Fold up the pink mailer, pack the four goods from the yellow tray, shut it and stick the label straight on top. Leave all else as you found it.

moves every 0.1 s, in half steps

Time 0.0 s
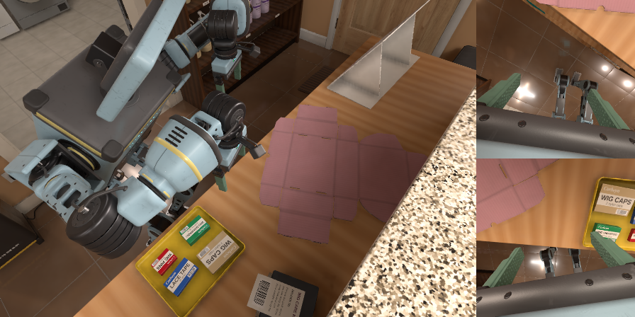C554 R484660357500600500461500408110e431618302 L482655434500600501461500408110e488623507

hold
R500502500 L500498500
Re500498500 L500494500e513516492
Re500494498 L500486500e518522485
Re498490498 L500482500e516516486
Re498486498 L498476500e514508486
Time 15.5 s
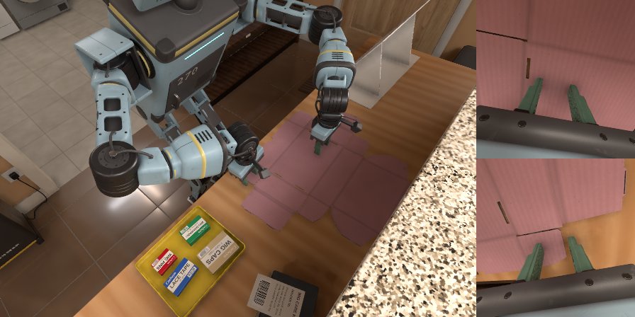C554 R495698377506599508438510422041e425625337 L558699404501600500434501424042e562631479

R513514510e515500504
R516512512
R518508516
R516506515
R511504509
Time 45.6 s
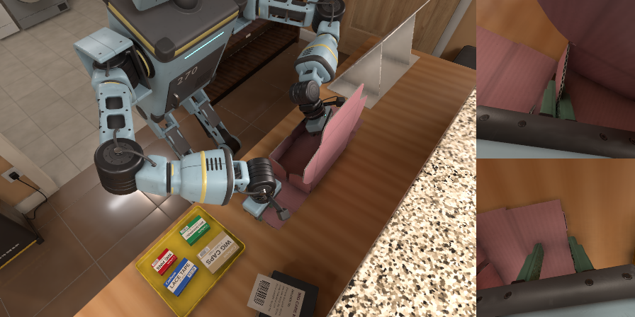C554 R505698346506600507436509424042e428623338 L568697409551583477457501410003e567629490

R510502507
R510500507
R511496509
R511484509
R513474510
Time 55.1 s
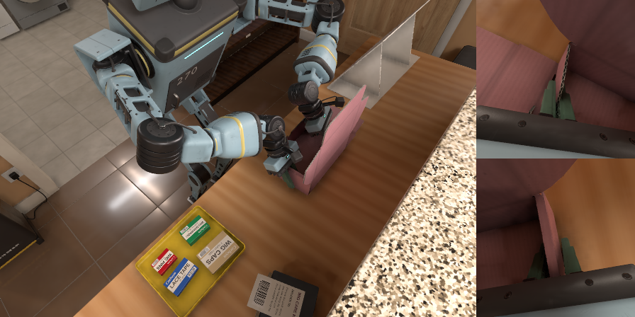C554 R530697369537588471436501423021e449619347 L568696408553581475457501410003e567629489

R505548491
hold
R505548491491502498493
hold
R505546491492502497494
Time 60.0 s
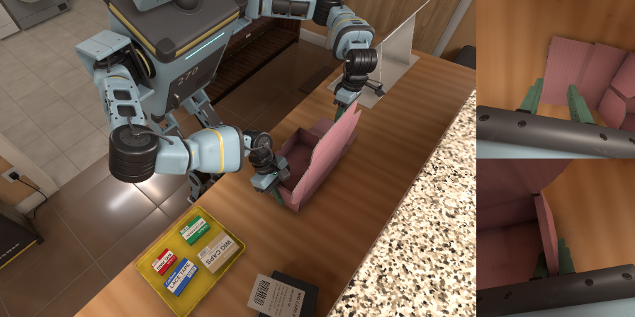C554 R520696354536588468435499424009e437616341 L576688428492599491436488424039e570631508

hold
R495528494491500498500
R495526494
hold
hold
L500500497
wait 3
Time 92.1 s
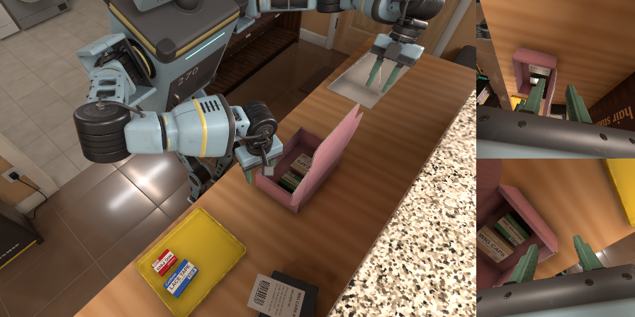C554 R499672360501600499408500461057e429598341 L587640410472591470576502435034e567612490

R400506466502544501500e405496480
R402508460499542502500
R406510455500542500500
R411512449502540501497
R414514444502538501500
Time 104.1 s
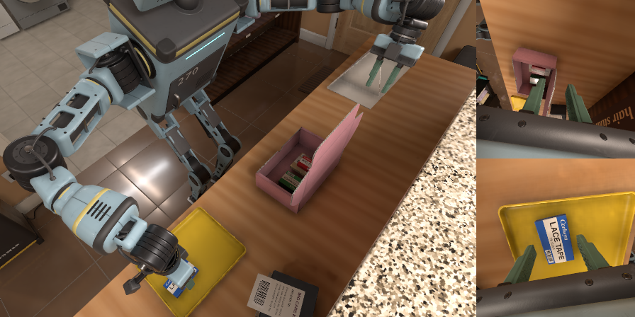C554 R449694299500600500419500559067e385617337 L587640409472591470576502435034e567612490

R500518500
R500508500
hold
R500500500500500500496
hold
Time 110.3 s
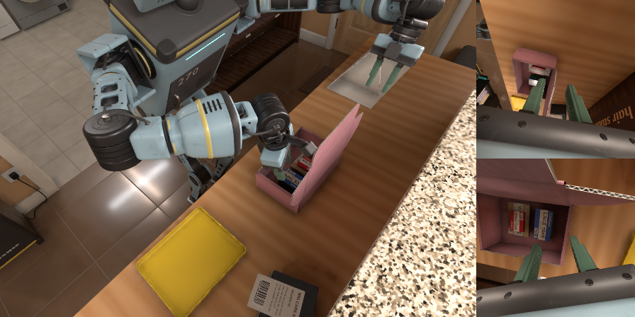C554 R519662359520598504465511407047e432604341 L587640410472591470576502435034e567612490

R446448449503438467500
R450450444501436466496e393524478 L500502497
R464460445502436464500e417528487 L488500486
R480468444501436463500e449534494 L477500475498502499500
R505482444501436463500e488534496 L473500469
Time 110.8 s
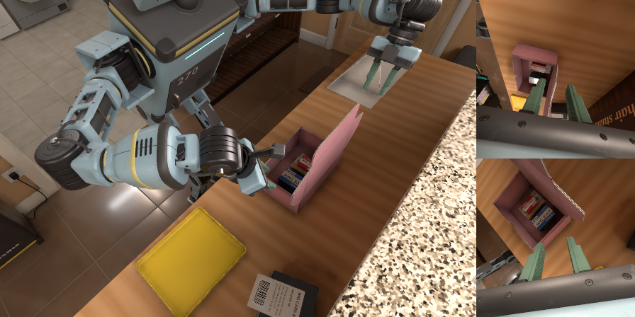C554 R508649343545585528534513407037e407611335 L583640406472591470575501434034e566612489

R524496443501438466500 L475502471500502497500
R533502450500444467500 L476500472
R534504456500448470500 L477500475498502499500
R528504464499456474500 L480500480498502499500
R515502481498476486500
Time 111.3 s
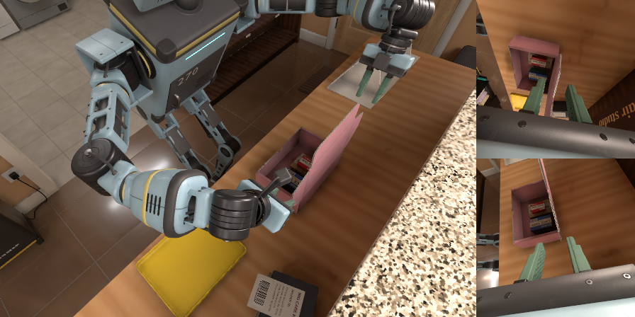C554 R516649331547571552574500433037e420620336 L578640399473591470574500433034e565612484

L498500499
R500498500 L500498500
R500500500500502500500
hold
R506510505 L500512497
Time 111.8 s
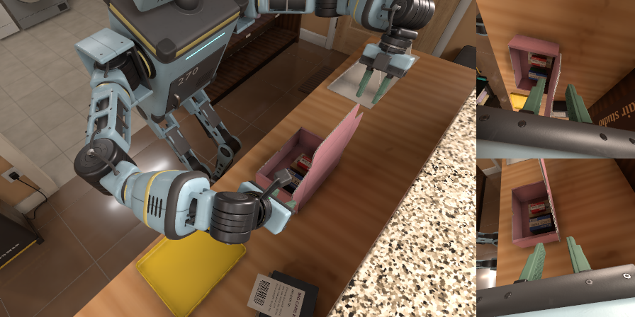C554 R516649330547571552574499433037e421620336 L578640399473591470574500433034e564612484

R524530518502500501500 L497540488
R536546528e524512505 L494560478502500501500
R534544528e519514505 L491558478
R525534524e516514502 L489544484
R520532526 L487542487
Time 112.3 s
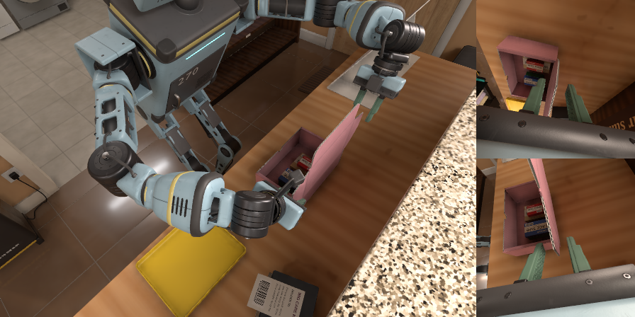C554 R524659337547571553575500433037e426624337 L575654394473592470574501433034e564618481

R517526521 L489534489
R510514510 L494518495
R503504502
L500498500
R500500500500500500483 L500498500499500502486
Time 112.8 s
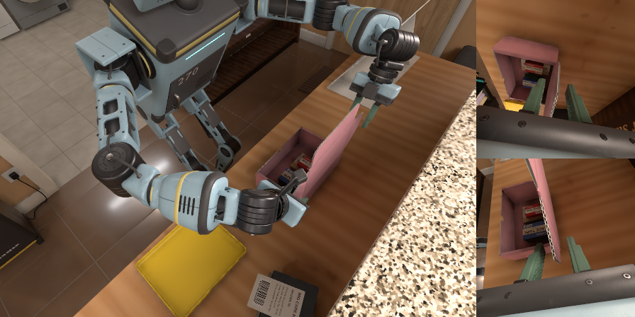C554 R525662340547571553575500433037e427626338 L574657393473591470574500433034e564620481

R500500500
hold
hold
R498500499500500500480 L500500500501500498480
hold
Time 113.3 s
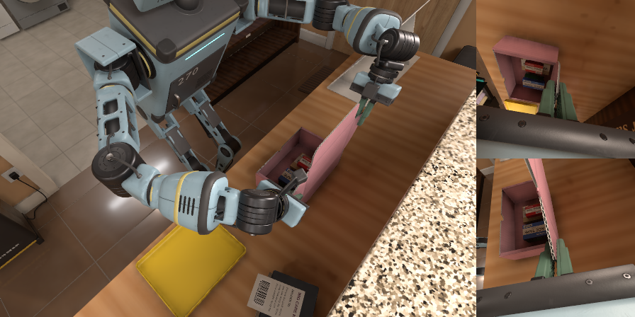C554 R525662340547571553575500433006e427626338 L574658393473591470574500433006e564620481

R500500500 L500500500500500500500
L500500500
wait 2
R496500505499526502507 L492500504500474500507e511494531
R491500511499552502500 L485498509500448500500
R487500517497558500500e420474486 L481498511500442500500
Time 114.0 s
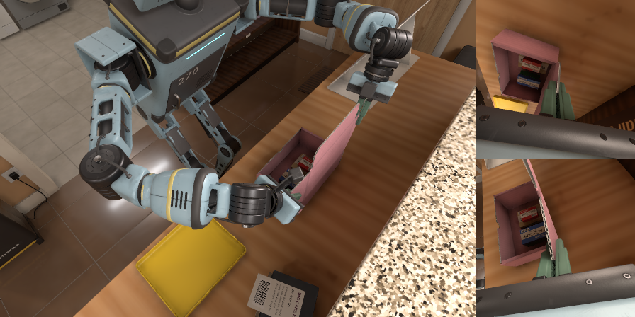C554 R525662340556571543560500420003e419625336 L573658394479592466586500449002e566620487

R489500517499554502500e438466492 L482498507500446500500
R492502517499552502500e452464496 L485500503502446501500
R495502516499550502500 L485500503500448503500
R498500516499548502500 L484498501502450501500
R499500517500546503500e499482502 L486498499502452501500
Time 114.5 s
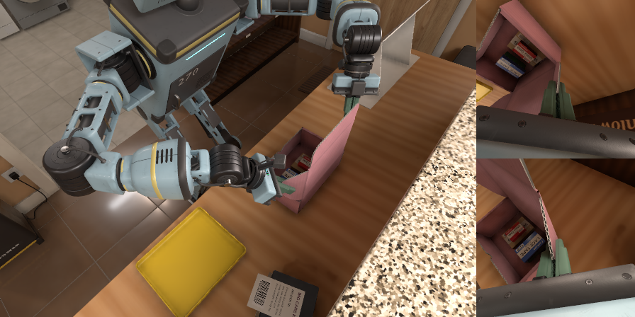C554 R522662345570571511516500401003e407616335 L569657396498591460600500495003e568618493

R499502517500546503500e507504500 L486500499500454500500
R504502518499550502500e523522500 L484500498500450500500
R505506519499556502500e540538500 L482502494500444503500
R507502520499560502500e558540504 L480500493502440501500e492498468
R509504522500566500500 L477500490500434500500
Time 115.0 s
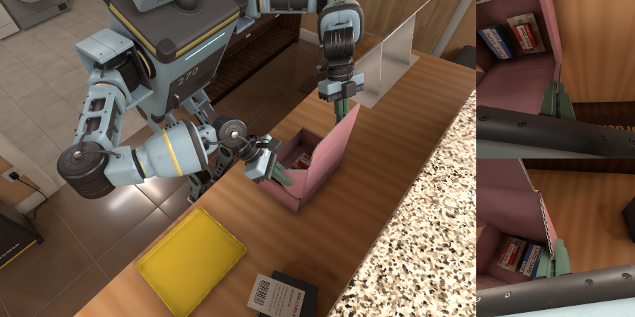C554 R523662350566571476466499406003e414622335 L564657395518591464590500544003e567614490

R510506523498572496500 L476502489494428498500
R506510525491564488500 L475506493488436493500
R500514523485548481500 L473510502481454485500
R491520521479528474500 L474516511474472478500
R485524519473510469500e511538509 L474522518472488471500
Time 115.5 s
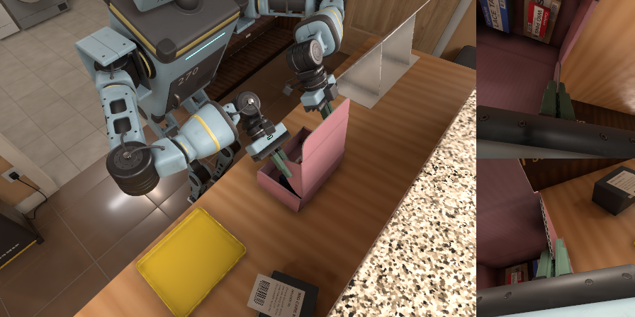C554 R523663356556556439426502433003e433629340 L557660395545583466558502582003e564614483

R481530515467500467500e501538506 L474526521468498466500
R480534513464498468500 L476530522468504463500
R481536511463496469500 L479534521471508462500
R484536508465492473500 L483534519474510462500
R488530506473494482500e500528507 L487526513482508471500
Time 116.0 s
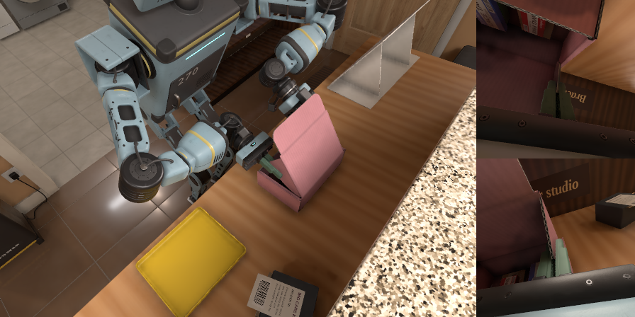C554 R518670360571514431430505429003e432641341 L551668401567549444562504578003e566623485

hold
hold
hold
L500500497500502500513
hold
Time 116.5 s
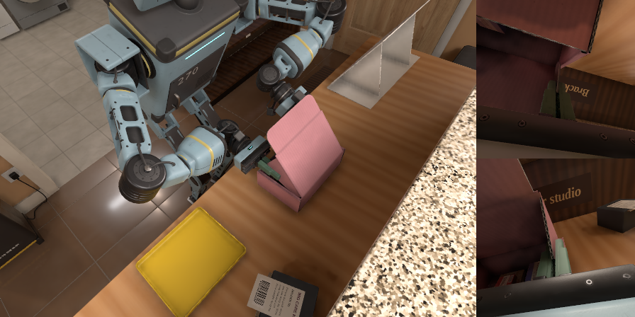C554 R517672361572508431431504428003e432641342 L550669401568544441564504577008e566625485

hold
hold
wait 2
L495496506
L467478530e496468489
L447460550503506500508e496430492
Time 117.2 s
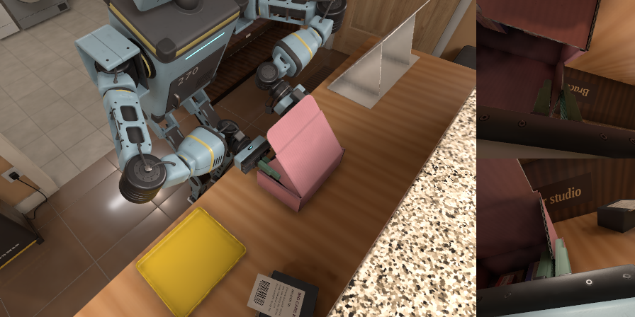C554 R518672361572508431431504428003e432642342 L548668404568544441564504577016e565622485

L475446549516530499500e512408557
R498506496498502503500e502502501 L518446539526552499511e526412636
L540450530530562500500e518428667
L543454523530564500509e497438654
L535458514524556501500e487450616
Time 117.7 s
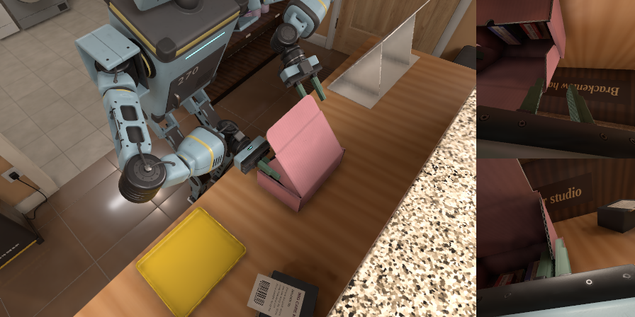C554 R517672361572508432431503428003e432641342 L550654414538559428591490541041e568601515

L524466505519546502500e482456569
L520470500517540501500e478446539
L518474499517538501511
L513472493517538501500e488470506
L508474486516538499500e500498490
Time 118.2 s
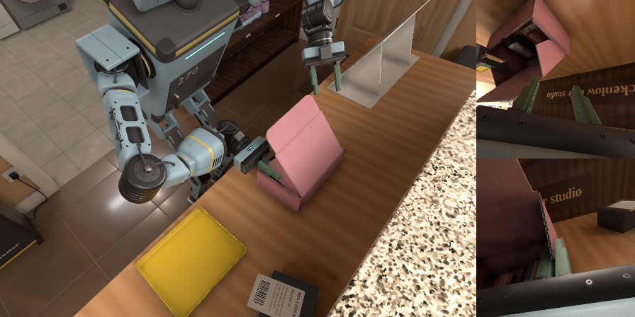C554 R517672361573508432431503427003e432642342 L555646414512570429599488506052e564590526

L505476481516538499500e510518477
L503476480518538499510e516530467
L501470473523548500500e518538441
L498462460527560501507e511524407
L483464444527562501500
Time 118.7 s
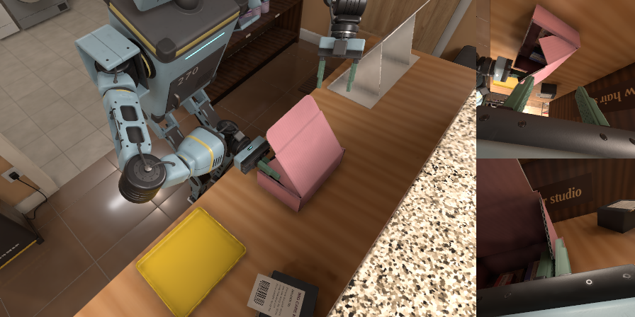C554 R517672361572508432431503428003e432642342 L557637407482583447591493458069e567596512

L463470426523554500500
L445484417517538501500
L436498416507518500500
L432508418
L432512418e460494421
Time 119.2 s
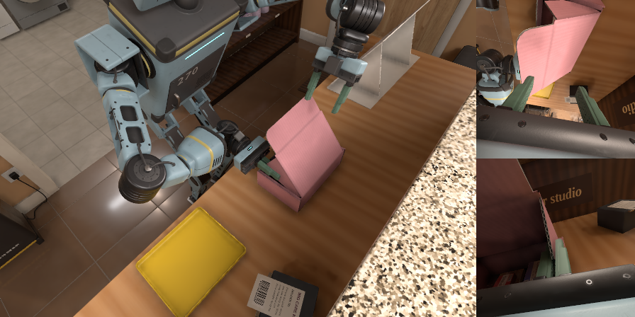C554 R517672361573508432431503427003e432641342 L542634385469588465574500433069e559595480

L434524422e459498426
L441542429
L459540451
L483520479
hold
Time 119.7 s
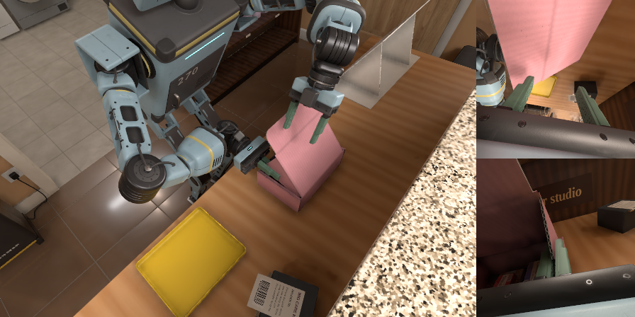C554 R517672361573508432431503427003e432641342 L529641370469588465575500433069e551597466

L502500501500500500500
R500504497502502501490
L491510511
L476526527502502501500
L472540529
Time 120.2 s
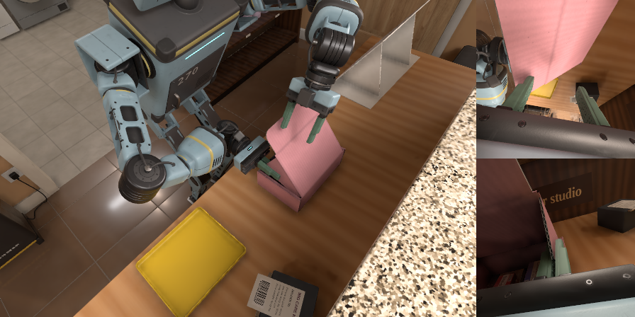C554 R517672361573508432431504427002e432642342 L527644373469588465574500433069e553597468

L477550523
L487556513500502500500
L498558503500502500491
L505554496
L510548493500500497477
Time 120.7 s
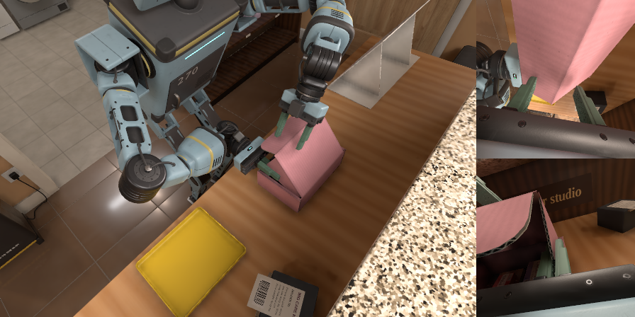C554 R517673361573507432431503427002e432642342 L524655376467588465574501433061e556603470

L513536490493500490500
L510522490481500478487e501480511
L510518490476500472500e502472517
R501500498503500502512 L508514493478500473496e499470514
L508510493485500481500
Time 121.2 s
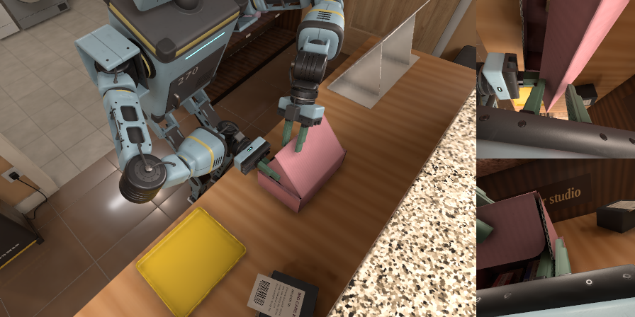C554 R517673360572508431431503428009e432642342 L526660374483585451572477434033e556598473

hold
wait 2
R500500500
hold
L500500500
hold
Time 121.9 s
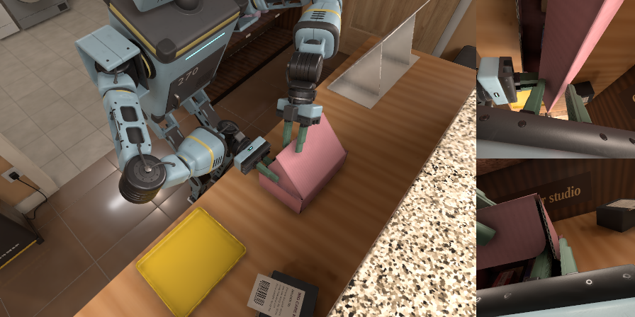C554 R517673360572509431431503428014e432642342 L527660373486585449571472435033e556597473

hold
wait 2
L501504498
R500500500 L502506497498500499500
L502508497
R498498503
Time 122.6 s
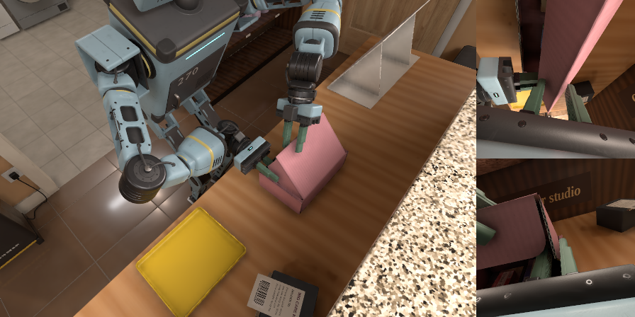C554 R517673360572509431431503428014e432642342 L527660373486584448571471435033e556597473

R483498519
R462494536
R442490533e485504496 L501508498501498498490
R432486513501500498500e459502488 L498506499500498497490
R435482470509500495500e415488475 L497512500495500494500
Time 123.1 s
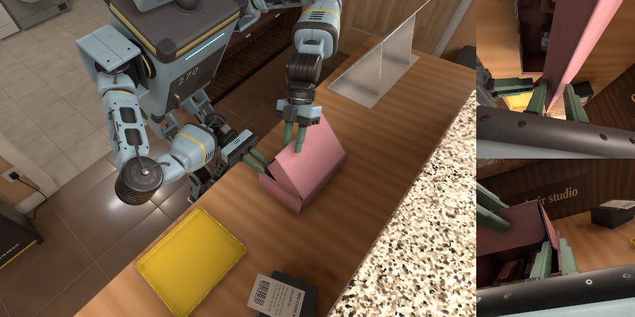C554 R506670367572509432431504428015e428643341 L527660373488584448571470436026e556596473

R443482426519500489503e378468469 L497520508490500487508
R457484409535496477500e357456476 L493528510485498481500
R468486410553494467500e353456491 L489534511480498477500e482466497
R476490413561494463500e362462505 L487536513478500476497e494492495
R479494419561494463504e381468517 L487536513478502476500e514534501
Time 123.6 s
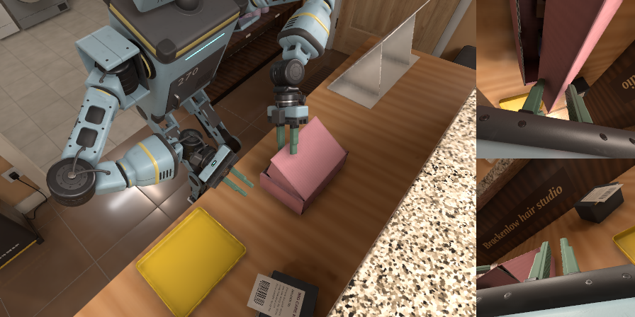C554 R495666345577517439439545435018e392634337 L524667376502576435563449442034e554591473

R482500415559494462500e397474522 L491534511478500476490e522560497
R483504407559494462500 L494534508480498477508
R485504421548494471500 L494524505487500487500
R489504451529496482500 L495514504499500502500
R496504472515498491500 L499504502507500508500
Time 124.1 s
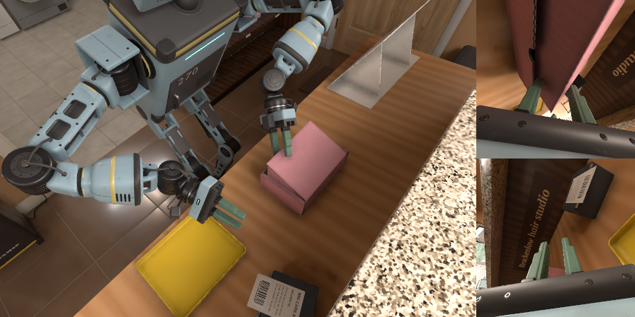C554 R491666324585519451460584463022e372629342 L522673378512566425555433450043e558603473

R500506477510498493500 L499504502510500510500
R499506479510498493500 L499506502511500511500
R497504478512498494500e491508505 L498506503511500511500
R497504478512500494500e485522509 L498504503511500511500
R497506478510500493500e487530510 L498504503511500511500e491478495
